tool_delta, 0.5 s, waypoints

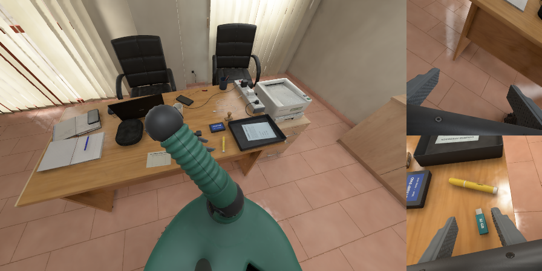R 32 705 464, 64 71 30, 43 0 -91, 55. L -519 580 -339, -31 66 69, 83 -17 54, 110. Base. Head -58 53. Camera 772, 0 79 61, 100 0 0

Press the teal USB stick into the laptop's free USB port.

R479507551502501497483 L500500500500500500500 B500500500
